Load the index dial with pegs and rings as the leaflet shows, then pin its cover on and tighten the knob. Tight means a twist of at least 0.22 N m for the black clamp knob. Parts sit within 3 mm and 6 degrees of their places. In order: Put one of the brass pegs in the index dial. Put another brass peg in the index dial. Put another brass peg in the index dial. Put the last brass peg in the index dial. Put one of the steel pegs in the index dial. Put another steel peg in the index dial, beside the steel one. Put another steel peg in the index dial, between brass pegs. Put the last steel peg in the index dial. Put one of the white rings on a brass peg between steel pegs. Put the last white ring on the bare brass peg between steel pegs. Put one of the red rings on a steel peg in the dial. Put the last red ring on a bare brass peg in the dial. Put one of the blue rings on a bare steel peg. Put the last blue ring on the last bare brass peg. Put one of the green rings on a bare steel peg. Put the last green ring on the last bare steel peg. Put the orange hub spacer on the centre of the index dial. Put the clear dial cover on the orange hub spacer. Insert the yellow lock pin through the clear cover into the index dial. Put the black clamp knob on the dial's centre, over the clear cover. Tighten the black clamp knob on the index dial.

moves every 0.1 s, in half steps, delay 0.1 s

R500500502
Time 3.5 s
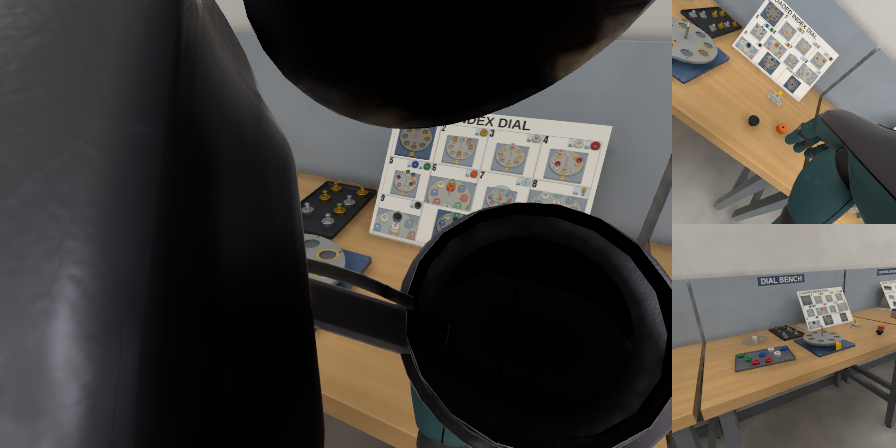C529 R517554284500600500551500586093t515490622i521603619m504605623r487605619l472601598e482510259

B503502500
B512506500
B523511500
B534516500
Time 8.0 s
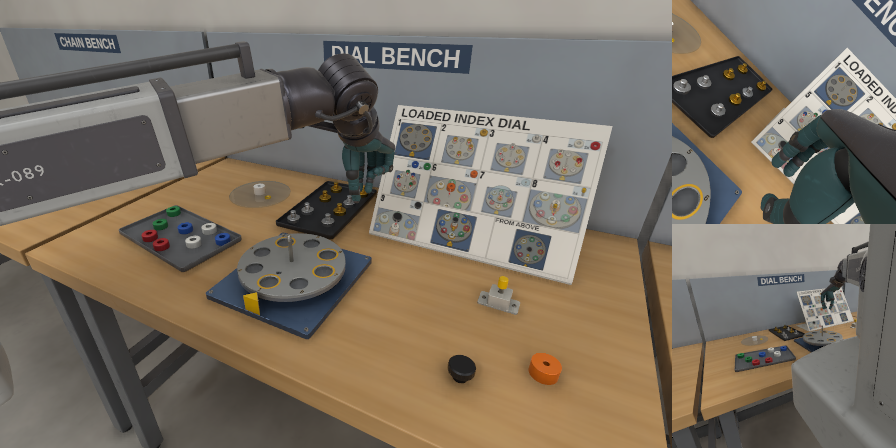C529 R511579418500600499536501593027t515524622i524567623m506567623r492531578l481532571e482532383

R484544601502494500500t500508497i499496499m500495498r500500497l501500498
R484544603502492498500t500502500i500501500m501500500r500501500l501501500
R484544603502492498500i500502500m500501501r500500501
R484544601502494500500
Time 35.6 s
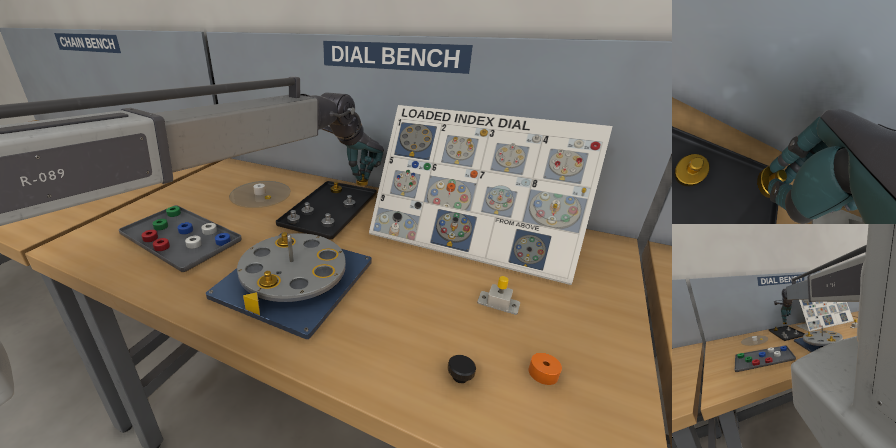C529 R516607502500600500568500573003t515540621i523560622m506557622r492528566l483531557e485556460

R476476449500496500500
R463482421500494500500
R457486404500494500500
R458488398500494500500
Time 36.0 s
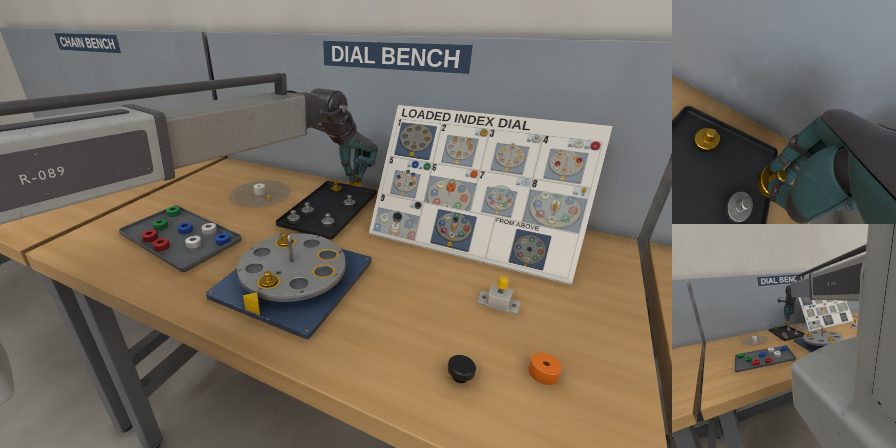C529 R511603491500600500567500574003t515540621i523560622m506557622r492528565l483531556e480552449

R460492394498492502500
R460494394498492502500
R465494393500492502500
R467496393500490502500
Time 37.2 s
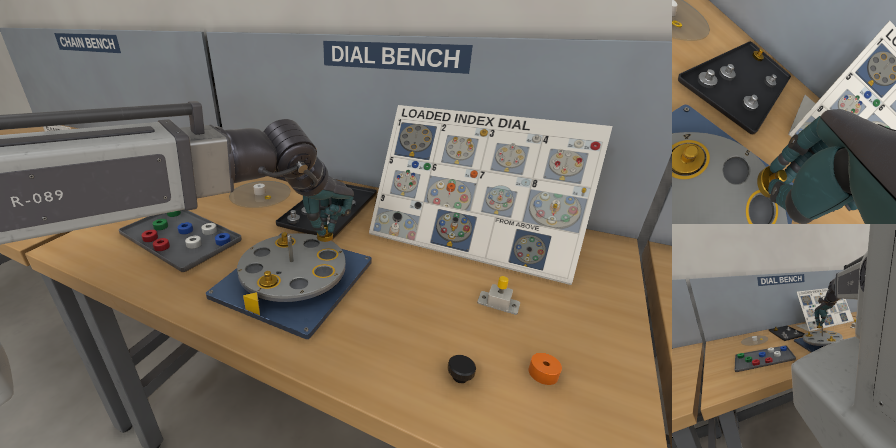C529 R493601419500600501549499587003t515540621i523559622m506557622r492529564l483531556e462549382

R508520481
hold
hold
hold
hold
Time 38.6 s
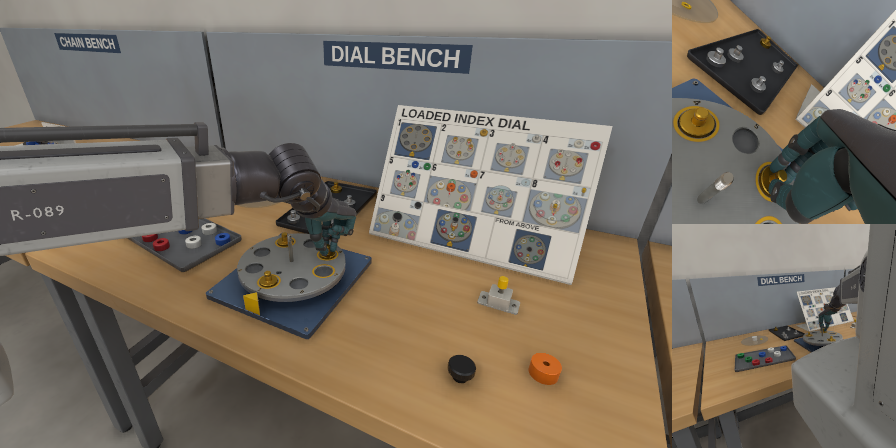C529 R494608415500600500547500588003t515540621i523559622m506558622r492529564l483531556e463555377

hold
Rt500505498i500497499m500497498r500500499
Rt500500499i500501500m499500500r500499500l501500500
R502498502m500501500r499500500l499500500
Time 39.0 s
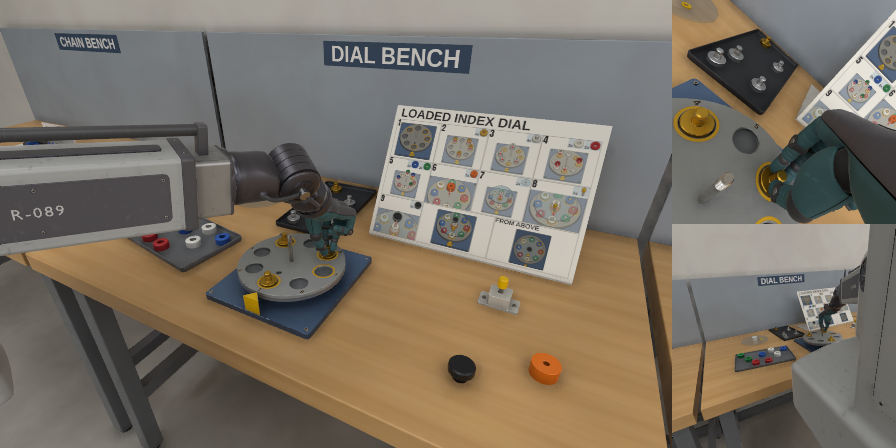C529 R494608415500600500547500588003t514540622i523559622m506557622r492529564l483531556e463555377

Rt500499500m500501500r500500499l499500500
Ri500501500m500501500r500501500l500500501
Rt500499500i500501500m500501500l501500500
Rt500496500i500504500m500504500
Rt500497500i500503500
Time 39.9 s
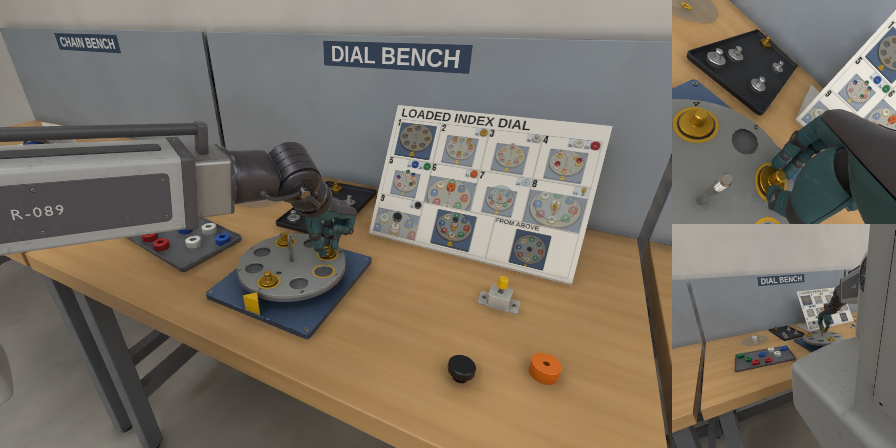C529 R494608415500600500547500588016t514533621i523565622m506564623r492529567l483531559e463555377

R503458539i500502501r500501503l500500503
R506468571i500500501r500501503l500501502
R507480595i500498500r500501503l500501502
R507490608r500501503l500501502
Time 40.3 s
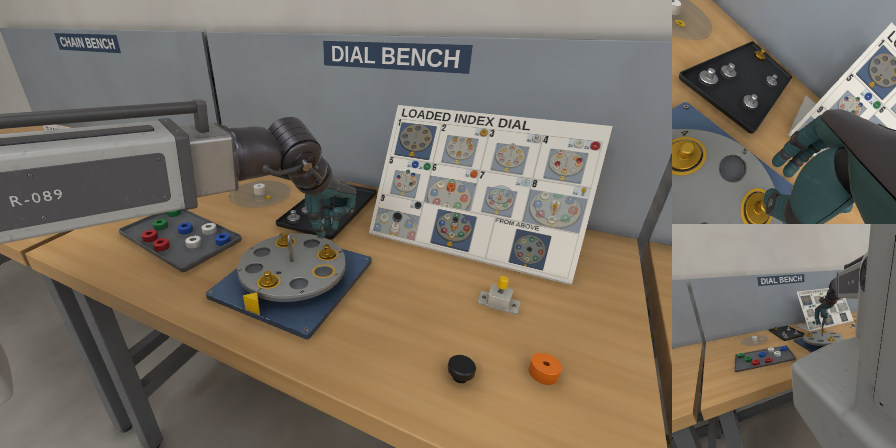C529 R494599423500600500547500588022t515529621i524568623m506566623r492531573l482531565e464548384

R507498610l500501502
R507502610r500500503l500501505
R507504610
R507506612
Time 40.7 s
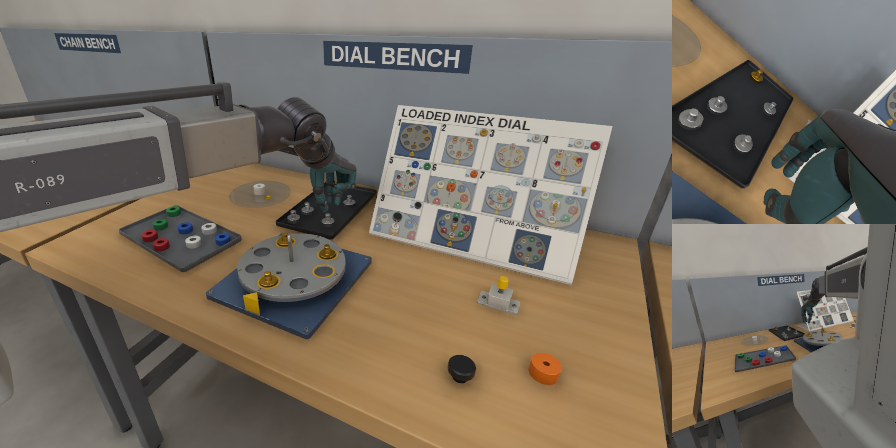C529 R496598447500600499548501588021t515529621i523566623m506566623r492532577l482532568e467547405

R507508612
R507510610
R505512607
R507514610
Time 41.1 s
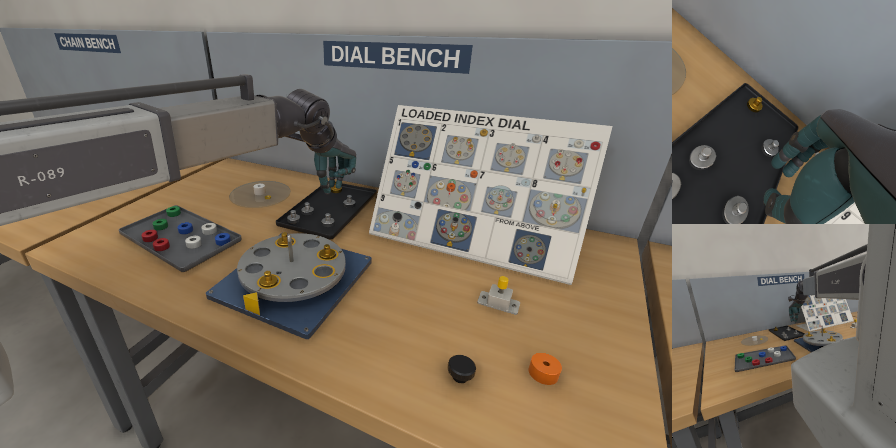C529 R497599471500600499548501588021t515529621i524566623m506566623r492531579l482533571e470548427

R507516610
R507518608
R506520603
R507522593
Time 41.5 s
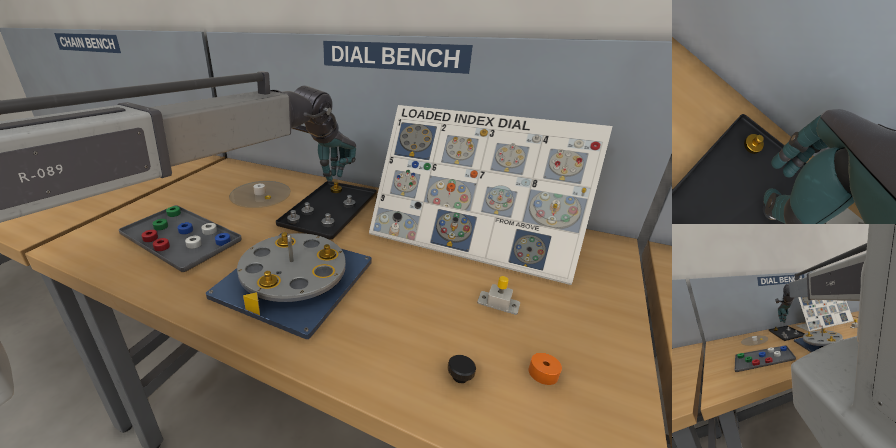C529 R498602495500600499548501588021t515529621i524566623m506566623r492531579l482533571e473551449

R504526565
R504526535
R502518514
hold
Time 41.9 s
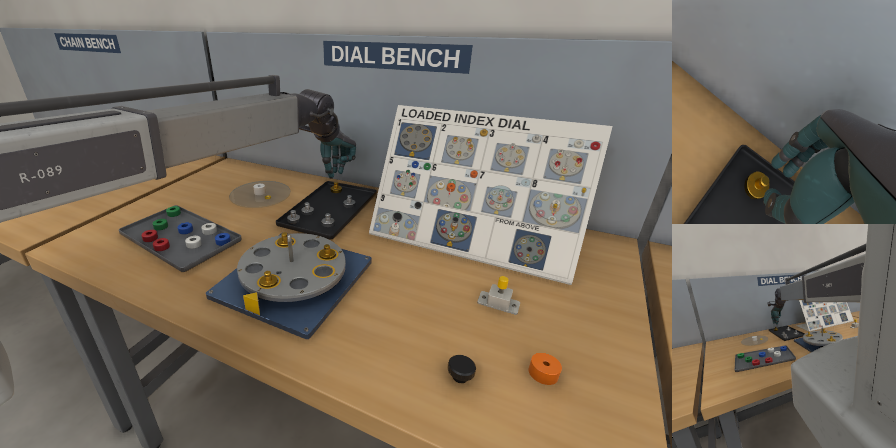C529 R498607509500600499548501588021t515529621i524566623m506566623r492531579l482533571e474556464

hold
hold
hold
R502508498
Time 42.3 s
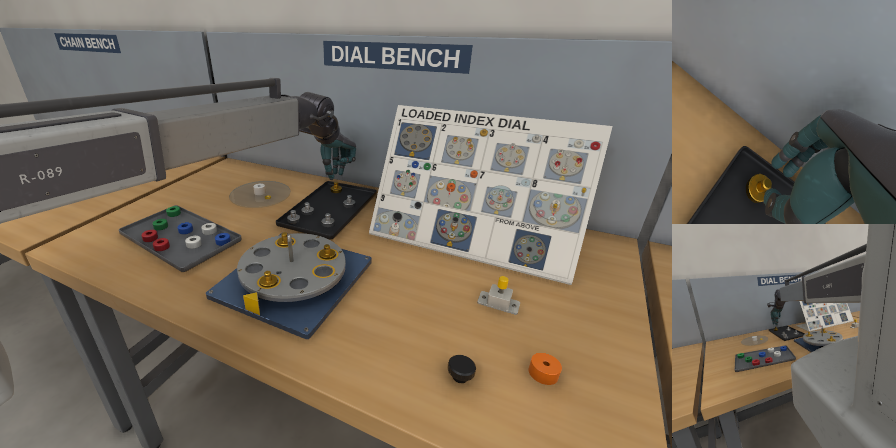C529 R499608510500600500548500588021t515529621i524566623m506566623r492531579l482533571e474557464

R502518498
R502526498
R500530498
R500526498
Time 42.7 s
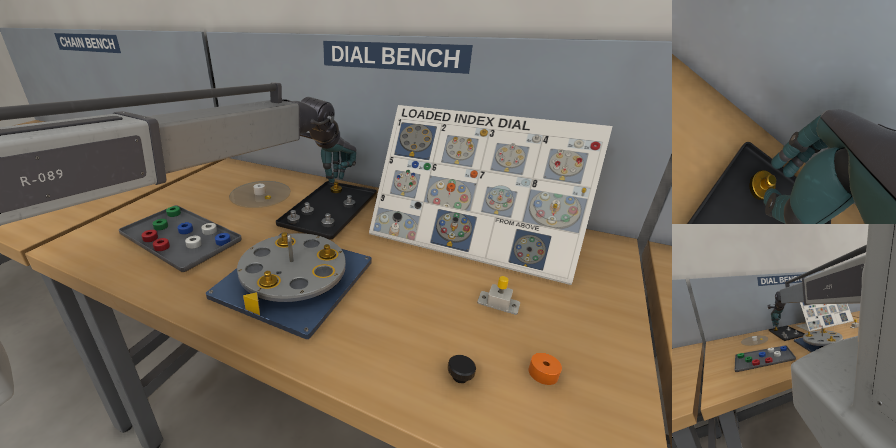C529 R499611510500600500548500588021t515529621i524566623m506566623r492531579l482533571e474560464

R500520500
R502510500
hold
R500500500i500499500m500499500
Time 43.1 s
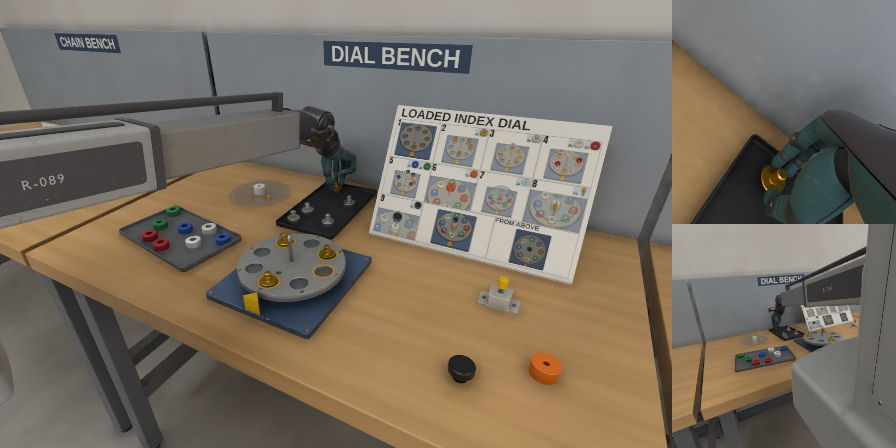C529 R499616510500600500548500588021t515529621i524566623m506566623r492531579l482533571e474564464

R500500500t500504500i500495499m500496500
hold
Rm500496501
Rt500503500i500499500m500496500
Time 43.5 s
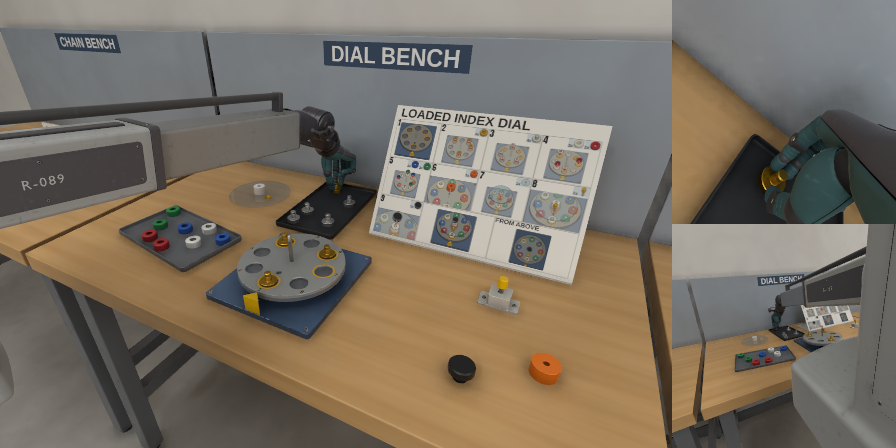C529 R499616510500600500548500588014t515532621i524562622m506562623r492531579l482533571e474564464

Rt500503501m500495500
Rt500503501m500494500
Rt500504500i500499500m500495500
Rt500505500m500494500
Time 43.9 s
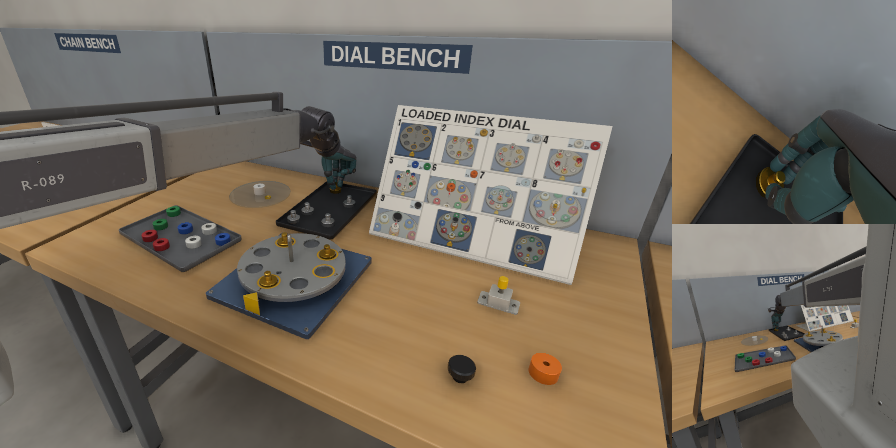C529 R499616510500600500548500588008t515536622i524561622m506557623r492531579l482533571e474564464

Rt500501499m500499499
Ri500499500
Rt500506498i499500500m500497499r500500498l500500499
Rt501512496i499498499m500494498r500499496l501499497
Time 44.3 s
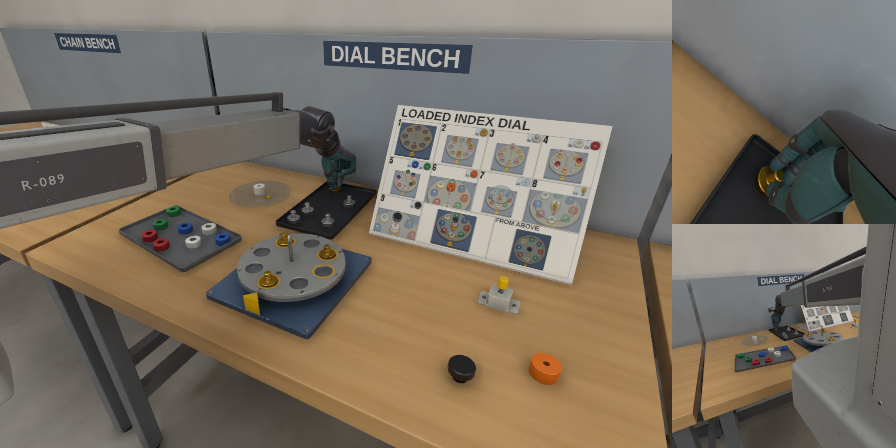C529 R499616510500600500548500588006t515537622i524561622m506555623r492531579l482533570e474564464

Ri499497499l501499496
Rt501508497i499494499r500499496l502499496
R500492500i499493498r500499496l502499496
R500484500i499492498r500499496l501500496
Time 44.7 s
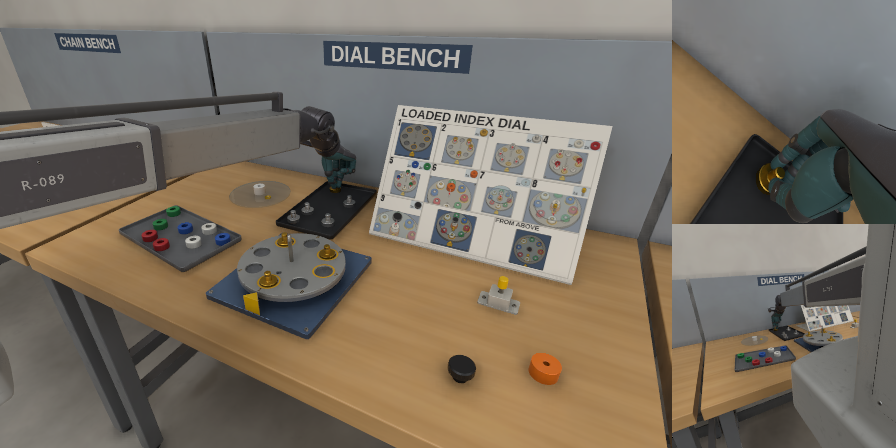C529 R499616510500600500548500588001t515541621i523563623m506550622r492530575l483531566e474564464

R502474500t501506498i499494499m499497499r500499496l501499496
R502468498r500499496l501499496
R500466498t501507498i499493499r500499496l501500496
R500470500t501509496m500497498r500499496
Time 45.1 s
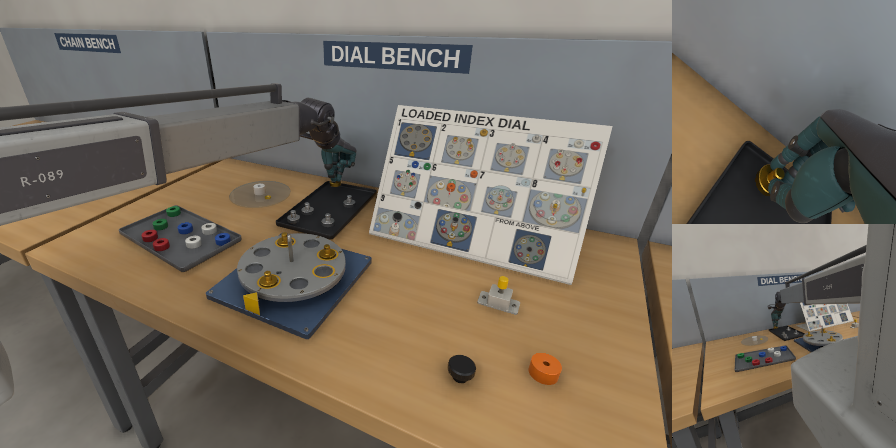C529 R499611510500600500548500588000t515540621i523562623m506549621r492529570l484530560e474559463

R500482500t502511495i499493498m500496498r500499496l500500498
R502494500t502512495i499493498r500500496l500500498
Ri499491498m500496498
Rr500500497
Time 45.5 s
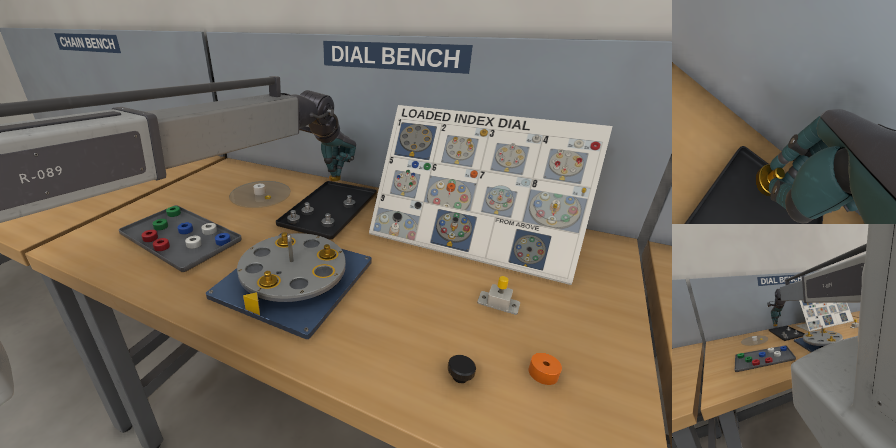C529 R499607510500600500548500588000t515541621i524562623m506549621r492528566l484530557e474556463

R500498496r500500497
R498488482500498502500
R499478460500494502500
R496476429500492500500
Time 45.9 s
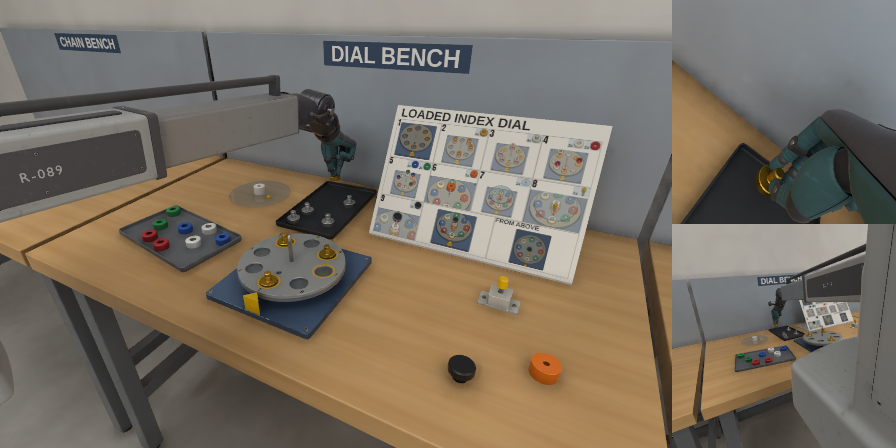C529 R499606507500600500547501589000t515541621i524561623m506549621r492528564l484531556e474555462

R495478405500490500500
R495480393500490500500
R495480391500488500500
R495482391500488500500
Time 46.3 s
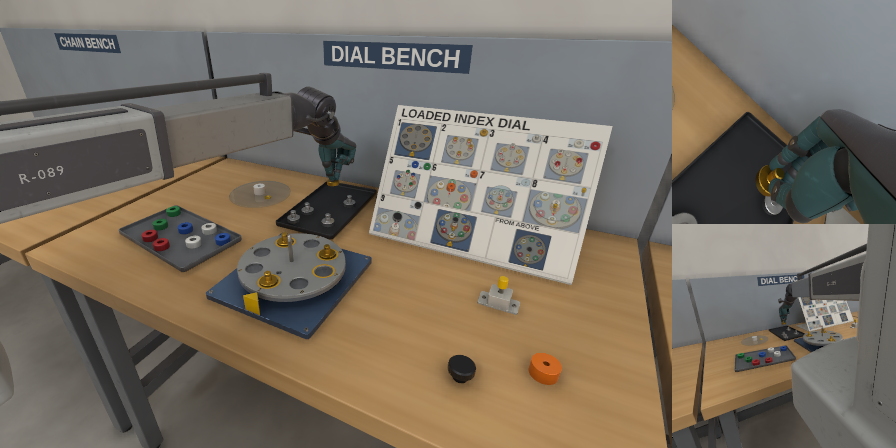C529 R497601486500600500540500592000t515541621i524561623m506549621r492528564l484531556e474551444

R497484391498488502500
R495486391498488502500
R495486391498488502500
R495488391498490502500
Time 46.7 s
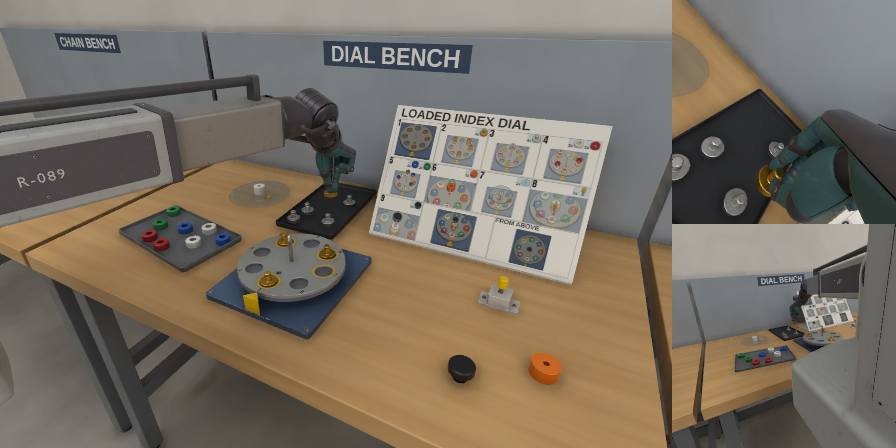C529 R496598463500600500531500595000t515541621i524561623m506549621r492528564l484531556e473547421

R497490391500490502500
R497490389500488500500
R495490389498488500500
R495494391498488502500t503512496i498491498m499495498
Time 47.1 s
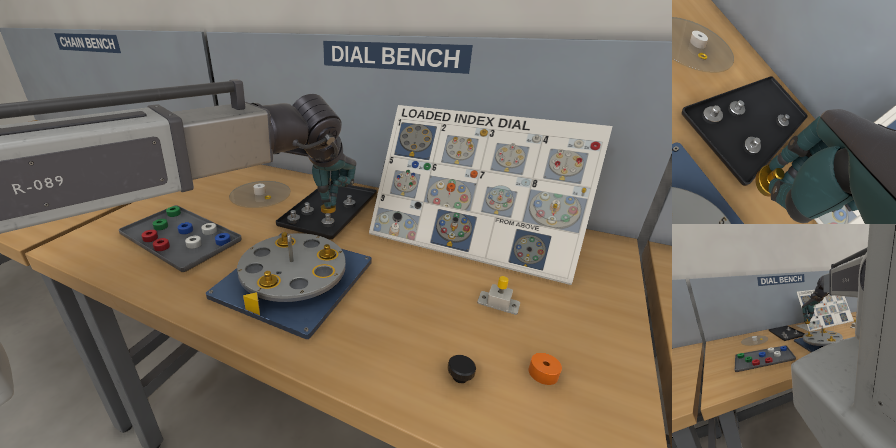C529 R495596442500600501525499597000t515541621i524561623m506549621r492528564l484531556e472545399

R495496391498488502500
R495500389498488502500
R497506393498488502500t503514495
R497518407498490500500
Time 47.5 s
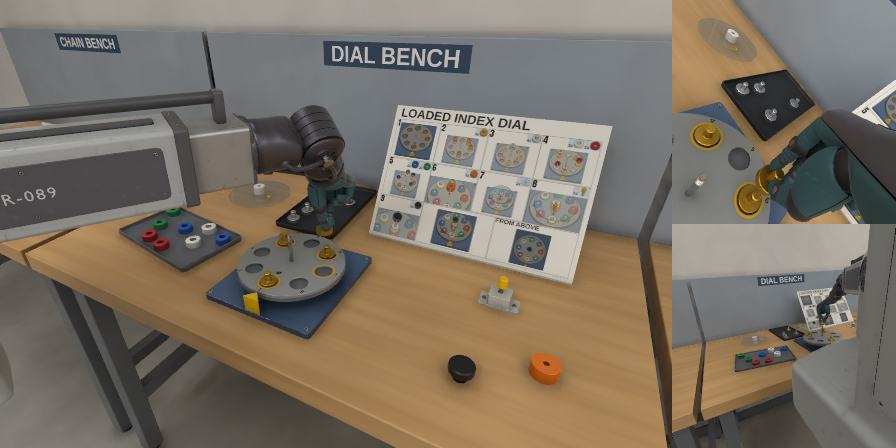C529 R494595414500600500515499599000t515540622i524561623m505548621r492528564l484531556e471544378

R497528425498492500500
R499540458
R502544486
R502528500
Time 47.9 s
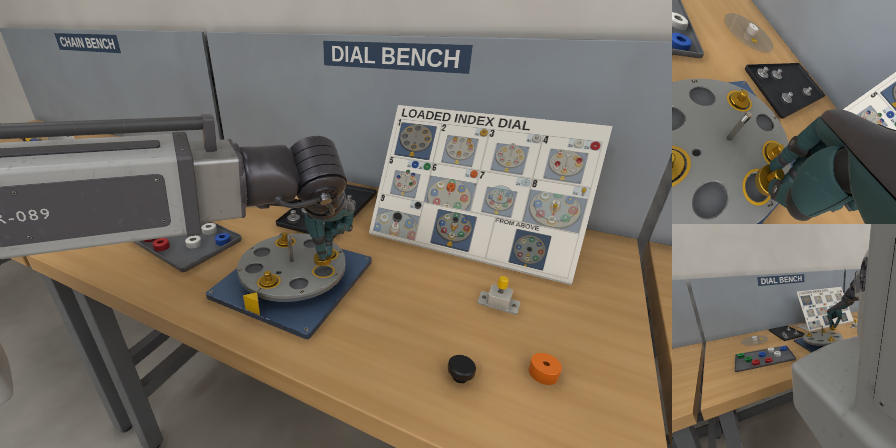C529 R493602401500600500510499599000t515541622i524561623m505548621r492528564l484531556e471549364

R502510502
hold
hold
R500502502
R500506502
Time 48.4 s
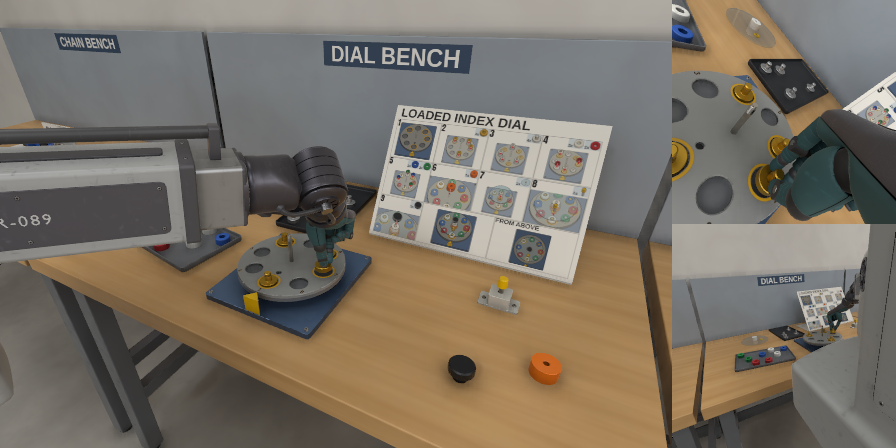C529 R493604401500600500510500599000t515541622i524561623m505548621r492528564l484531556e471552364

R500510502
R500512502
R502514502
R502512502
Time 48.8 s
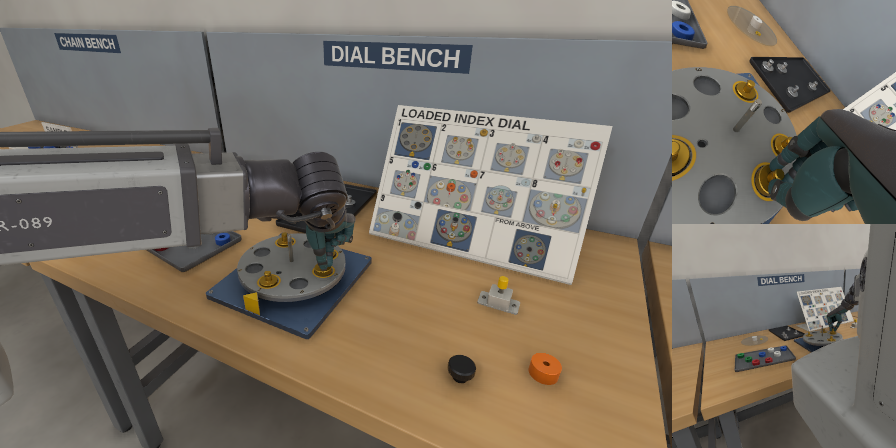C529 R493607401500600500510500599000t515541622i524561623m505548621r492528564l484531556e471553364

Rt504514494i498490497m500495497
R500502500
hold
hold
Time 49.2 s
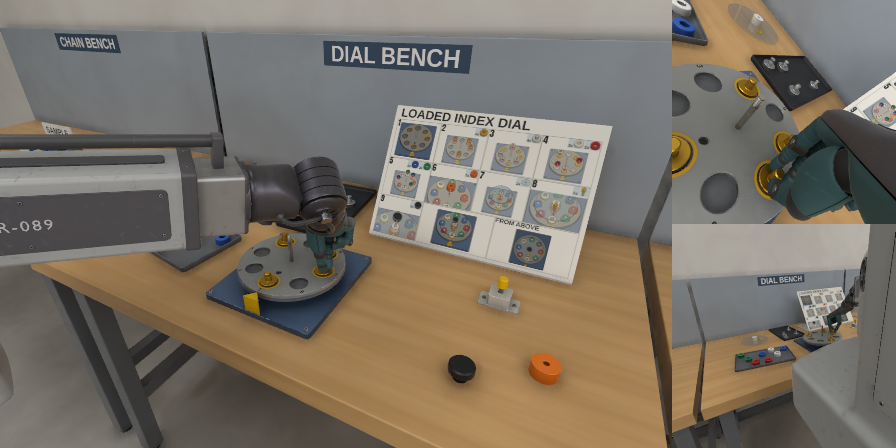C529 R493608401500600500510500599000t516541622i524561623m506547621r492528564l484531556e471555365

Rt502510496i498492498m499496498
R502498502t501504499i499497500m500499500r500500499
Rt500499500i500501500m500501500r500499500
Rr499500500
Rt500499500i500501500m500501500r500500499
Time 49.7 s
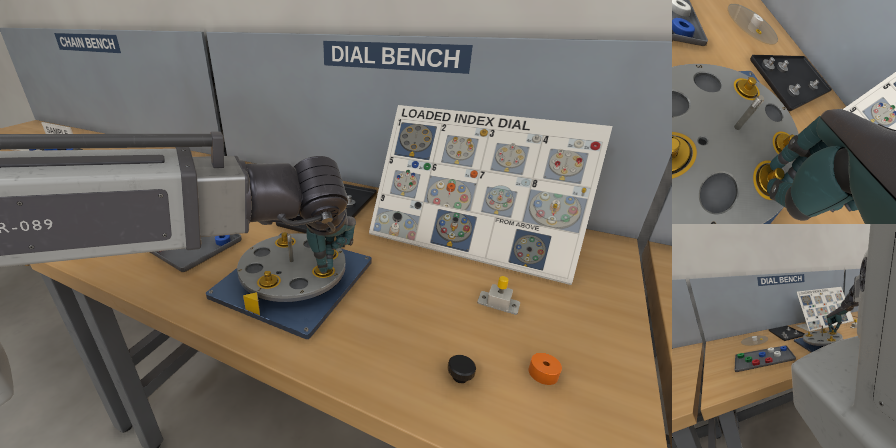C529 R493608401500600500510500599000t516540622i524562623m506548622r492528564l484531556e471555365

Rt500499500m500502500r500500499
Rt500497500i500504500m500504500
Rt500493500i500506500m501512501r500500503l500499503
Rt499493500i500508500m501517501r499501506l499500508
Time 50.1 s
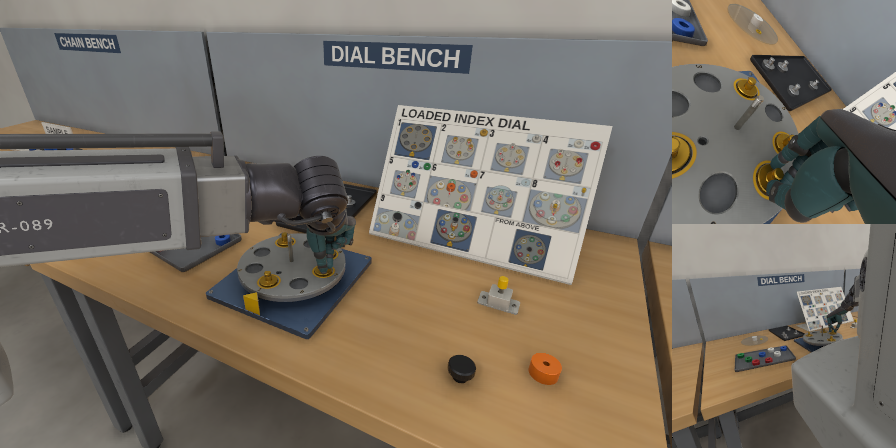C529 R493608401500600500510500599004t516538622i524565623m506550621r492528565l484531556e471555365

Ri500504500m500517501
R500500502t499497500i500501500m500508501r499503507l499502509
Ri500498500m500500501l500502507
Ri500498500r500502504
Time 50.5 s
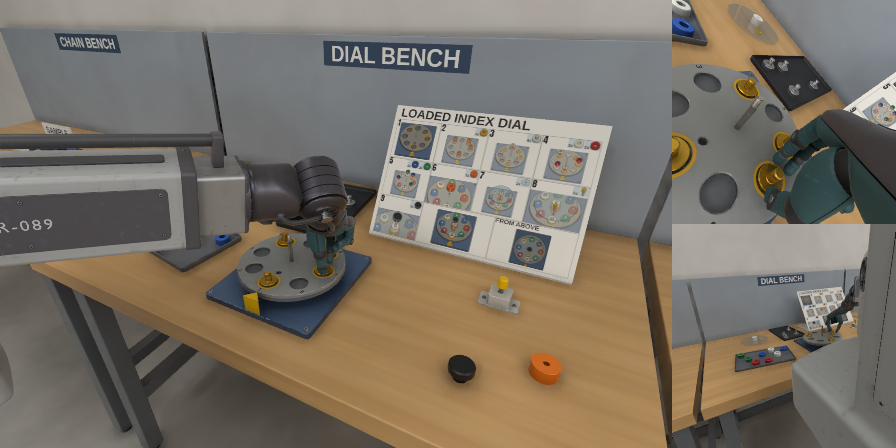C529 R493608401500600500510500599023t515531622i524571623m506568622r492529572l482531564e471555365

R500502502i500497500m500497500r500501503l500501504
Rr500500502
Ri500497500
R501488506i500497500
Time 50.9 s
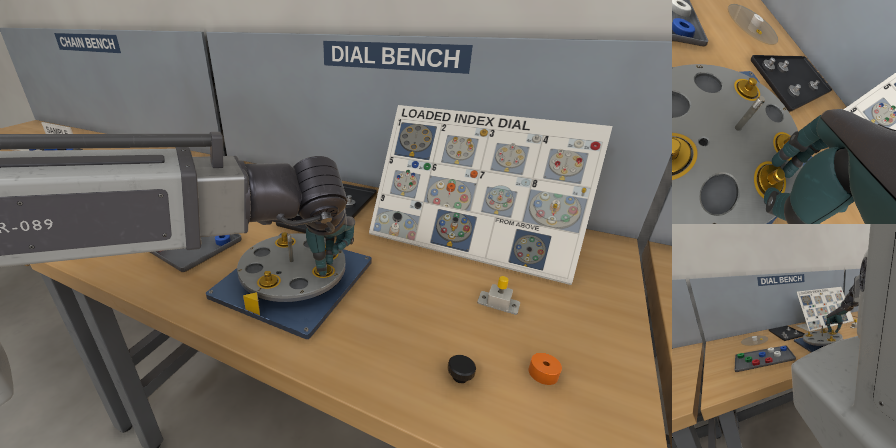C529 R493608402500600500510500599021t515531622i524568623m507565623r491532577l482532569e471555365

R501468512
R502460536500496500500t500498500i500500499m500501500
R501466573500494502500
R502478599500494502500t500499500
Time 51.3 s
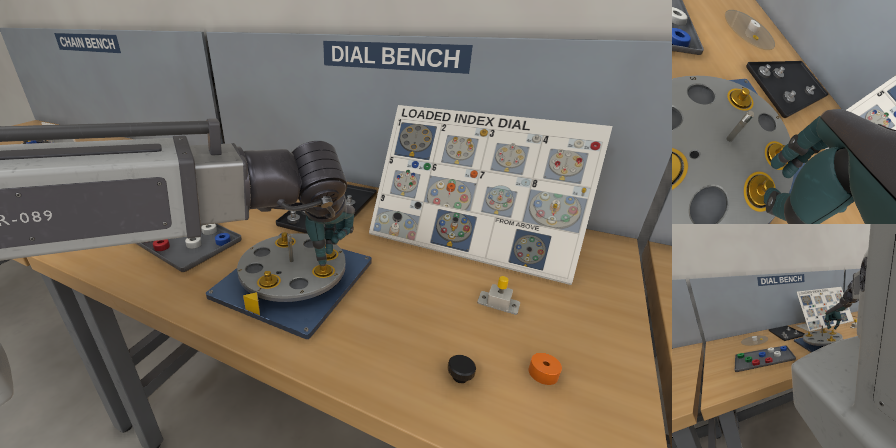C529 R493602405500600500509500600020t515530622i524565623m507565623r491531578l482532570e471550368

R503488609500494500500
R502496613500494498500
R502500613502494500500
R502504613502494500500
